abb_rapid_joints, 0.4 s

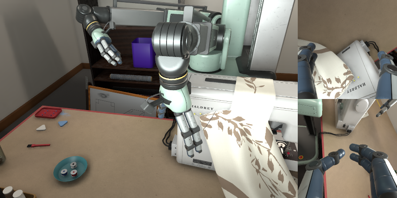R joints -40 99 233 50 -111 -38, 385 337 283, -66 38 -64, 13 91 40, 9, tips 0 -14 144, 12 12 146, -12 12 146. L joints 82 104 118 -1 -113 49, 111 651 223, -4 -16 -99, 67 -74 9, 126, tips 0 75 145, 12 -74 147, -12 -74 147. Torso joints 589. Camera 60 1096 573, 23 -84 -50, -97 -24 -4
T_ROB_R: MoveAbsJ [-39.7,98.9,233.5,50.5,-111.1,-37.9], vmax, fine, tool0;
T_ROB_R: g_MoveTo 8.7;
T_ROB_R: Set_thumb [0.0,-13.6,144.1];
T_ROB_R: Set_index [11.5,12.2,145.6];
T_ROB_R: Set_middle [-11.5,12.2,145.6];
T_ROB_L: MoveAbsJ [82.3,103.5,117.6,-1.0,-112.6,49.5], vmax, fine, tool0;
T_ROB_L: g_MoveTo 126.1;
T_ROB_L: Set_thumb [0.0,75.1,145.4];
T_ROB_L: Set_index [11.5,-74.1,146.5];
T_ROB_L: Set_middle [-11.5,-74.1,146.5];
Set_torso [589.3];

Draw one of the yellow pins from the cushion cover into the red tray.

T_ROB_R: MoveAbsJ [-46.6,94.1,246.9,61.7,-104.2,-34.7], vmax, fine, tool0;
T_ROB_R: g_MoveTo 17.4;
T_ROB_R: Set_thumb [0.0,-18.0,145.8];
T_ROB_R: Set_index [11.5,16.3,147.0];
T_ROB_R: Set_middle [-11.5,16.3,147.0];
T_ROB_L: MoveAbsJ [92.0,101.3,120.0,-2.2,-112.2,48.8], vmax, fine, tool0;
